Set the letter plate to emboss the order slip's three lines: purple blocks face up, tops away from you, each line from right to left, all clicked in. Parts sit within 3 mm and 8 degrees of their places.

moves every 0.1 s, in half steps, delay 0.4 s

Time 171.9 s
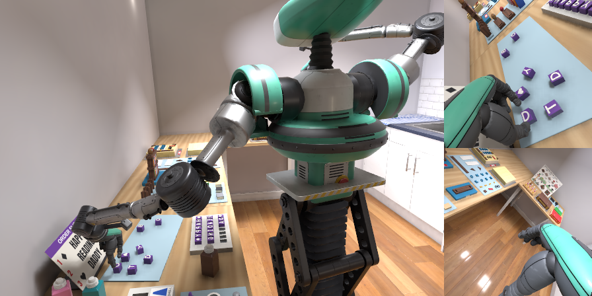C515 R596521572501600500470500595096t515488623i521606624m504606625r487607622l472604602e674477500 L407640447500600500500500400018t515477624i516430625m507457574r490459566l479461559e476562395

Lt500496499i500504499m500500499r500500499l500500499
Lt499500500i499500500m499500500r500500501l500500501
Lt500497500i500502500
Ll500500501
Lt500496500i500503500
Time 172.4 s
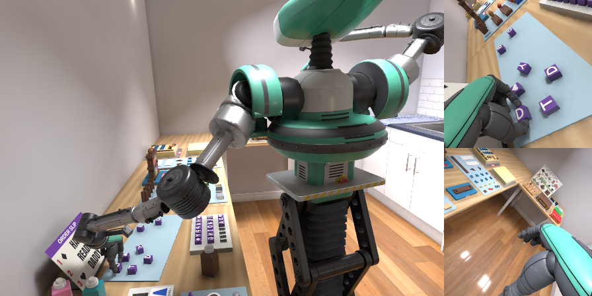C515 R596521572501600500470500595096t515488623i521606624m504606625r487607622l472604602e674477500 L407645447500600500500500400012t515472624i516434625m507457574r490459566l479461559e476564397

Lt500498500i500501500r500500499
Lt500494499i500505499m500500498r500500498l500500498
Lt501490497i501510497m501500497r500500497l501500497
Lr500500497
L500496500t501489497i501511497m500500497r500500497l501499497
L500480500m500500497r500500497
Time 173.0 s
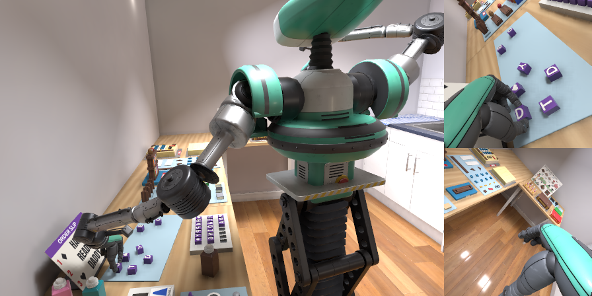C515 R596521572501600500470500595096t515488623i521606624m504606625r487607622l472604602e674477500 L407645447499600500500500400010t515471624i516434625m506457574r490459566l479461560e476564397

L503462503500502500500m500500497r500500497l500500498
L516456510500508500500m500500497r500500497l500500498
L533460518501516499500
L557470533501528499500m500500497r500499497l500499498e507484482
L577482547500540500500e506488486
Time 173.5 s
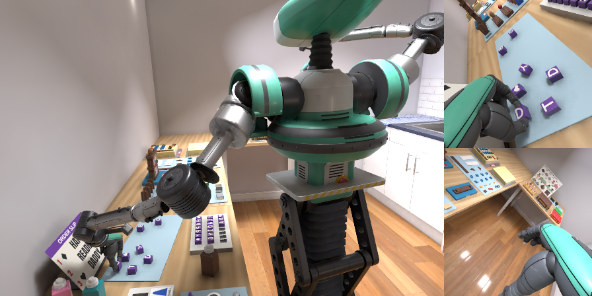C515 R595521572501600500470500595096t515488623i521606624m504606625r487607622l472604602e674477500 L407642447499600500500500400009t515470624i515435625m506457569r490459562l479460556e476563396

L595492560500550500500m500500497r500499498l500499498e503492491
L608498567500556500500e497494497
L611498570501558499500m500499498r499499498l500499498e490496504
L613498571501558499500e485498510
L613500571501558499500e473498519
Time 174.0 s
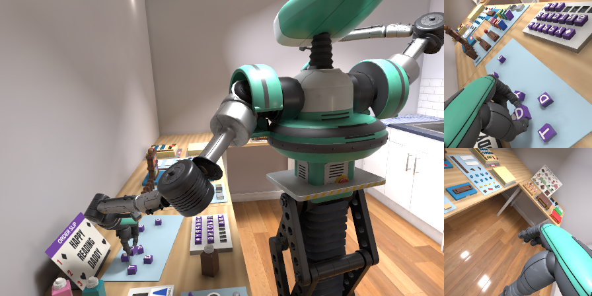C515 R596521572501600500470500595096t515488623i521606624m504606625r487607622l472604602e674477500 L421635455499600500476500403009t515470624i515435625m507457565r490459558l479459553e478559391

L614500569499556499500
L611498570499556499500
L613498571501558499500
L613498571501558499500
L610500568501556499500
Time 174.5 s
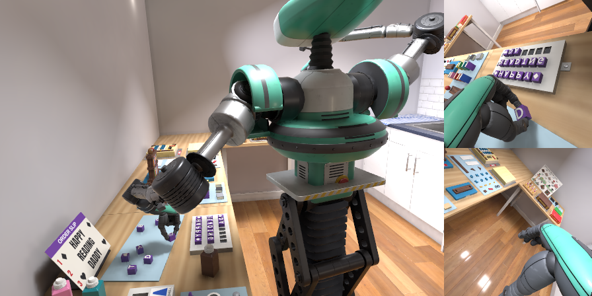C515 R596521572501600500470500595096t515488623i521606624m504606625r487607622l472604602e674477501 L450635473499600500431499428009t515469624i515435625m507456563r490458556l478458551e475558392

L598506563501552499500
L585514556501546499500
L564520543501534499500
L544522529500522500500
L521516512500510500500
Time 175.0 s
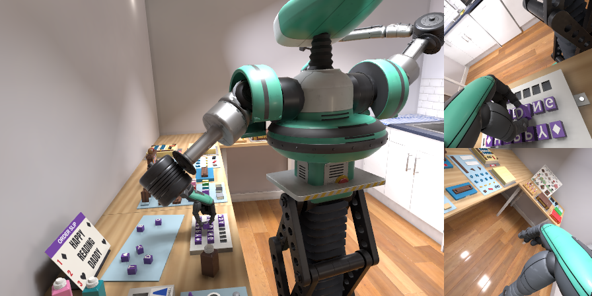C515 R596521572501600500470500595096t515488623i521606624m504606625r487607622l472604602e674477500 L480635490499600500404499471009t515469624i515435625m507456563r490458556l478458551e464561406

L507506504
hold
hold
L497508500501502499500
L497516500
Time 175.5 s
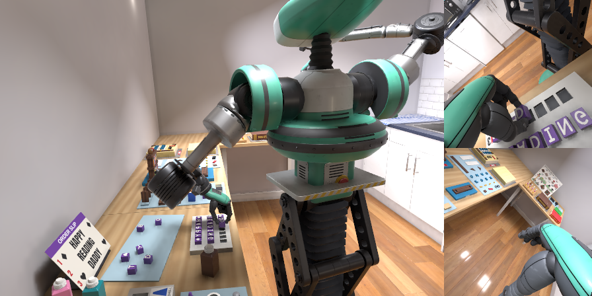C515 R596521572501600500470500595096t515488623i521606624m504606625r487607622l472604602e674477500 L492639498499600500400499494009t515469624i515435625m507456563r490458556l478458551e464569421

L499518499
L499514499
L500512500
L500510500
hold
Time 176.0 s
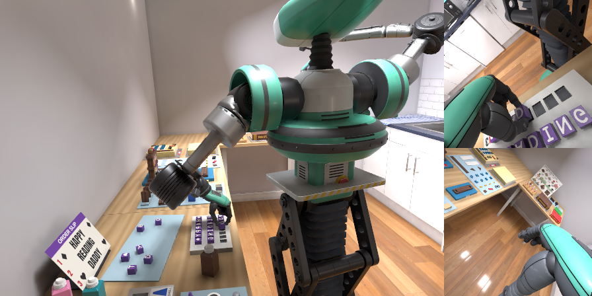C515 R596521572501600500470500595096t515488623i521606624m504606625r487607622l472604602e674477500 L492642498500600501400500494009t515469624i515435625m507456563r490458556l478458551e465570421

hold
hold
L500502500t501482494i503518494m500499501r500499501l500500501
L500506500t502472489i505527489
L500512500t502471488i505529488m500499500r500499500
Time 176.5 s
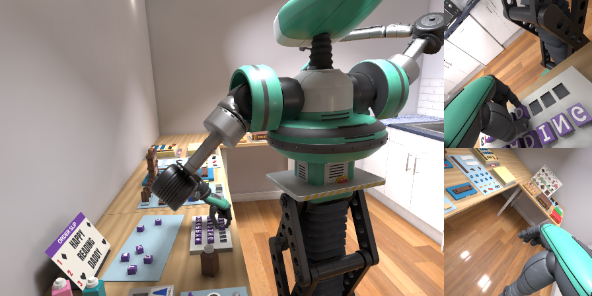C515 R596521572501600500470500595096t515488623i521606624m504606625r487607622l472604602e674477500 L492644498500600501400500494009t515470624i515435625m507456563r490458556l478458551e466571422

L500518500l501500500
L500522500
L501524499t503471488
L500526497
L500524497t502474490i502524490l500500499
L500514497499502499500t501480494i501519494m500500499r500500499
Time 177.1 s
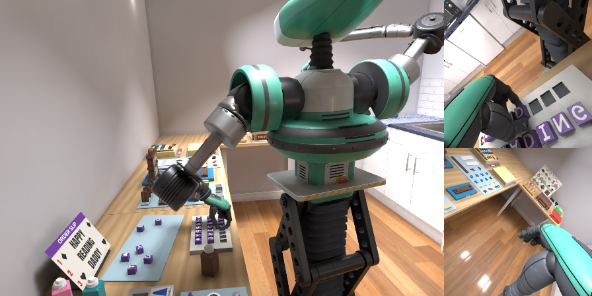C515 R596521572501600500470500595096t515488623i521606624m504606625r487607622l472604602e674477500 L492645499500600501400500494008t516469624i518436625m507455563r490457556l478458551e466572422

L501504496t500484495i500514495
L500496497t500487497i500512497
L500492497t500490498i500509498
L500492500t500492498i500507498
Lt500495499i500505499m500500501r500500501l500500501
Lt500496499i500504499m500501503r500501502l501501502
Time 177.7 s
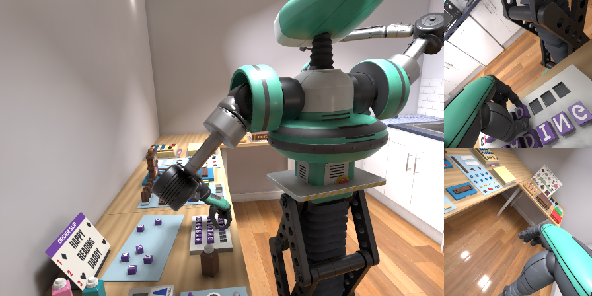C515 R596521572501600500470500595096t515488623i521606624m504606625r487607622l472604602e674477500 L492645499500600501400500495009t516470624i516436625m507455562r490457556l478458551e466571422

Lt500497499i501503499m500501504r500501503l501501503
Lt500498499i501502499m500500502l500500501
L500494500t500499500i500501500m500499499r500500499l500500499
L500490500t500500501i499500500m500500498
L501480499t500501500i499499500m500500498l500499499
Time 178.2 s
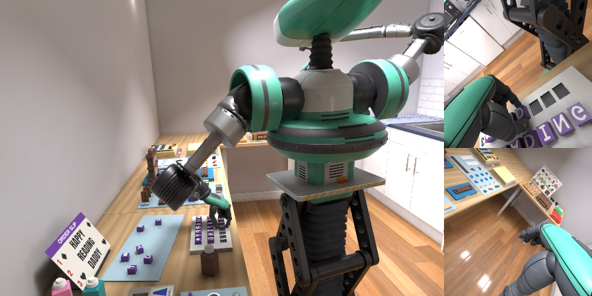C515 R596521572501600500470500595096t515488623i521606624m504606625r487607622l472604602e674477500 L492644498500600501400500495011t515470625i515435625m507455563r490457556l478458551e466571422

L497470497t500502500i500498500r500499499l500499499
L487470490t500506499i500494500m500500502r500500502l500500501
L473478482499502501500i500496500m500500504r500503503l501502504
L452488467500504500500t500504500m500500506r500502506l501503504
L432496453500506500500m499500506r500500504l500501504
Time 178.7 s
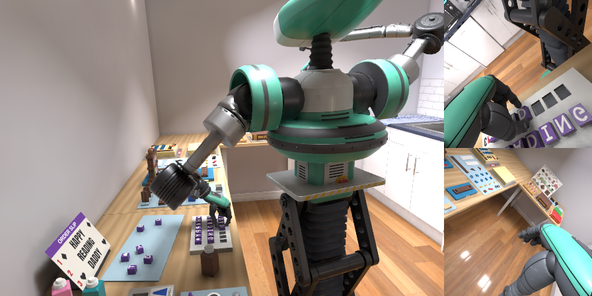C515 R596521572501600500470500595096t515488623i521606624m504606625r487607622l472604602e674477500 L492642499500600501400500495011t515471625i515434625m507455564r490458557l478459551e465570421

L417500442500506500500m499500506r500500503l500500503
L409500436499508501500m500500502r500500502l500500503
L405500435499508501500m500500502r500501503
L405500435499508501500m500500502r500500502
L405500435499508501500r500500502l501500501
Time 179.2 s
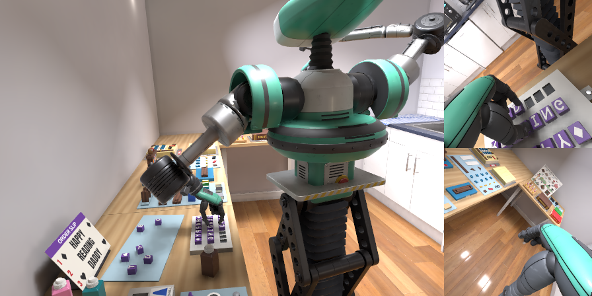C515 R596521572501600500470500595096t515488623i521606624m504606625r487607622l472604602e674477500 L480637491500600501400500498020t515477624i515429625m506456570r490459562l478460556e459560415

L405502435497508500500l501500501
L405500435497508500500m500501501r500500501
L406500433499508501500
L414500439499508501500
L426504447499508501500
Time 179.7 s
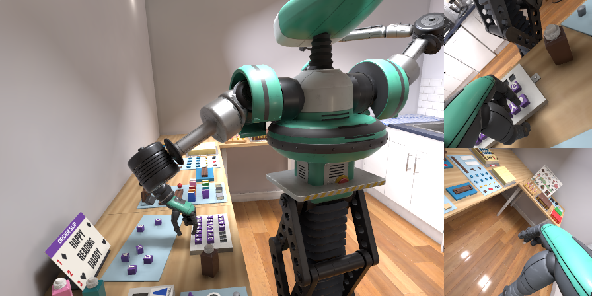C515 R596521572501600500470500595096t515488623i521606624m504606625r487607622l472604602e674477500 L458637475500600501400499505020t515477625i515429625m506456573r490460565l478461558e457552410

L446512464499506501500
L464520476
L483516489499502501500
hold
hold
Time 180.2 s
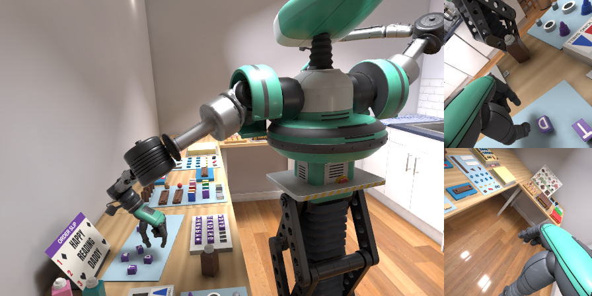C515 R596521572501600500470500595096t515488623i521606624m504606625r487607622l472604602e674477500 L435637459500600501401500512019t515477625i515429625m506457574r490460566l479461559e455549410

hold
L500510500
L501522501
L501526501
L500522500t500496500i500503500
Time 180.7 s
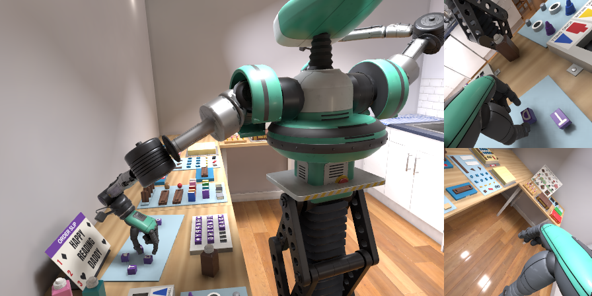C515 R596521572501600500470500595096t515488623i521606624m504606625r487607622l472604602e674477500 L430640456500600500401500513019t515477625i515429625m506457574r490460566l479461559e455550412

L500514500t500494500i500508500
Li501510500
Lt500495500i500505500
Lt500499500
Lt500495498i500504498
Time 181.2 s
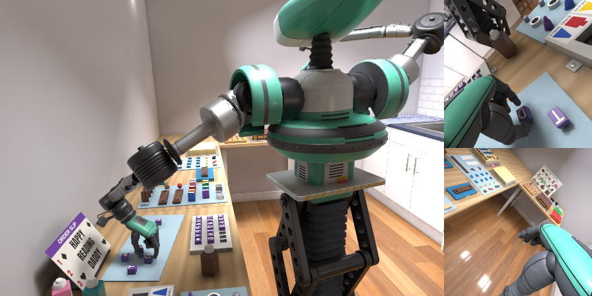C515 R596521572501600500470500595096t515488623i521606624m504606625r487607622l472604602e674477500 L430645456499600500401500513017t515476625i515430625m506457574r490460566l479461559e456554414

Lt501491497i501509497m500500497r500500498l500500498
Lt501488497i502512497r500500497
L500496500m500500497l501500497
L500480500m500500497r500500497
L500464500501498501500t501489497m500500497r500500497l501499498
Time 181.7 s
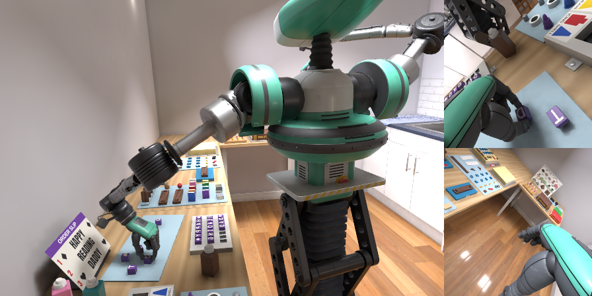C515 R596521572501600500470500595096t515488623i521606624m504606625r487607622l472604602e674477500 L430645456499600500401499513011t515472624i515436625m506457574r490460566l479461559e456554414

L509456503501488504500m500500497l500500498
L518458510500474508500m500500497r500500497l500500498
L533470518499456513500
L544482524499438516500m500500497r500499497l500499498
L553492529496422518500e564528434
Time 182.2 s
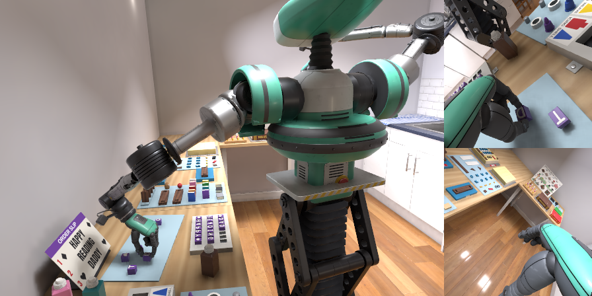C515 R595521572501600500470500595096t515488623i521606624m504606625r487607622l472604602e674477500 L430640456498600500401498512009t515471624i516437626m506457569r490460561l479460555e455550410

L557496533493414518500e586554441
L558498538492410514500m500499498r499499498l500499498e583550452
L560500539492408511500e569534464
L558500538492408509500e558524472
L557500536493410504500m500499499r500498499e559528480
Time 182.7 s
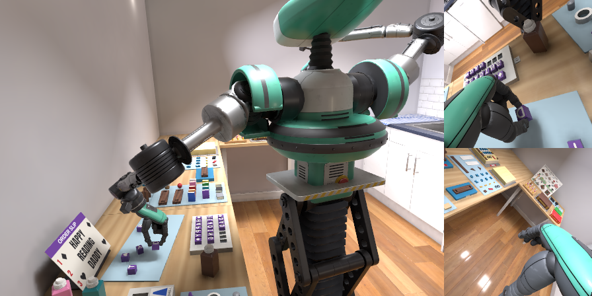C515 R596521572501600500470500595096t515488623i521606624m504606625r487607622l472604602e674477500 L440635462486599494409485462009t515471624i516437626m507457565r491459558l479459553e469553395

L557500536496410501500e563534487
L557500536499408501500e574544496
L556500535499408501500e588554505
L556498535501408501500
L556498535506410503500
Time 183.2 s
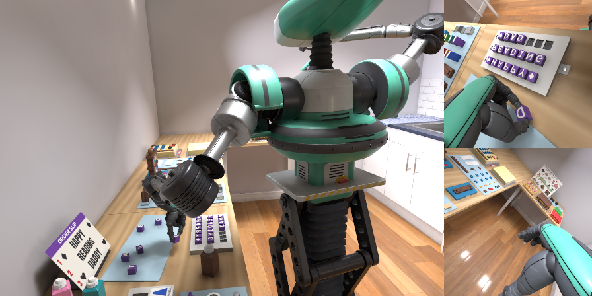C515 R596521572501600500470500595096t515488623i521606624m504606625r487607622l472604602e674477500 L454634470489597477459474412010t515471624i516437626m507455563r490458556l478458551e482560389

L556500532507410504500e601538520
L557500530507410507500e572520515
L557500530509408511500e552514515
L557500530510408515500e544520524
L555502529509410517500e532528536
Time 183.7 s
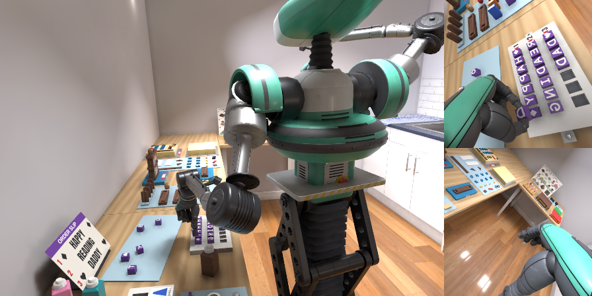C515 R596521572501600500470500595096t515488623i521606624m504606625r487607622l472604602e674477500 L469634479509597477537476410010t515471624i516437626m507455563r490457556l478459551e506573390

L551506528507418518500e516534546
L546512525504430518500e503536554
L534520519502448516500e495532551
L521522512500466511500e492524540
L509516506500482506500e493512521
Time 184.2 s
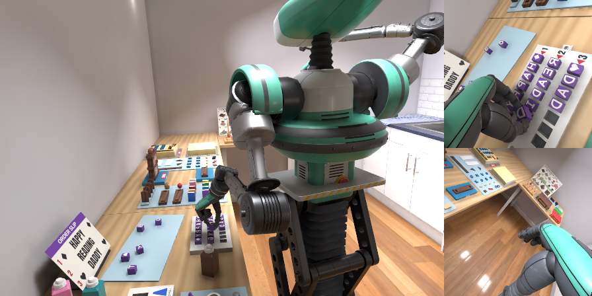C515 R596521572501600500470500595096t515488623i521606624m504606625r487607622l472604602e674477500 L486635488509600497596490472010t515471624i516437626m507455563r490457556l478459551e521581399

L503506500
hold
hold
L500508500499498499500e493504504
L500514500499494499500e487504507
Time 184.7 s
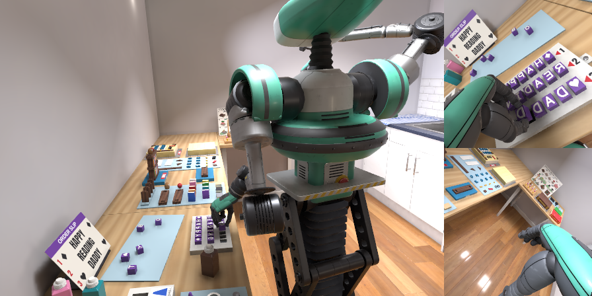C515 R596521572501600500470500595096t515488623i521606624m504606625r487607622l472604602e674477500 L492639492499600501600501506010t515471624i516437626m507455563r490457556l478459551e520586407

L499516499e483504506
L499514499e482502502
L500512500e479502502
L500508500e479500502
L500506500
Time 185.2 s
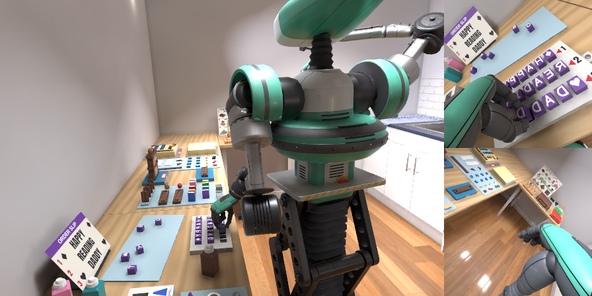C515 R596521572501600500470500595096t515488623i521606624m504606625r487607622l472604602e674477500 L492641492500600500600500509010t515471624i516437626m507455563r490457556l478459551e519586408

hold
hold
hold
L500502500t502484495i502517494e492500500
L500506500t503480494i503521492e482500502
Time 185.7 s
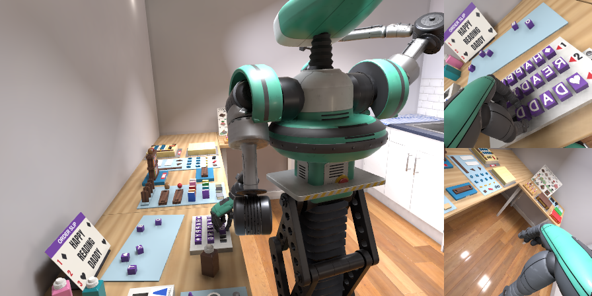C515 R596521572501600500470500595096t515488623i521606624m504606625r487607622l472604602e674477500 L492644491500600500600500509010t515471624i516437626m507455563r490457556l478459551e514587408

L501510499t503478493i504522491e479500502
L501516499i504522492e482500502
L500520500t503477492i504523491e489502503
L500522500t503475492i503524491
L501522499t503475491i504524490
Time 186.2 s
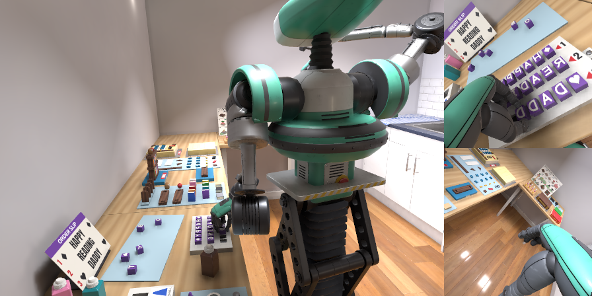C515 R596521572501600500470500595096t515488623i521606624m504606625r487607622l472604602e674477500 L492644492500600500600500509010t515471624i515437625m507455563r490457556l478459551e512587409

Lt502481494i503518493
L501512499t501494498i501507498
L501500499t500501500i500499500
L500492500
L500488500i500501500
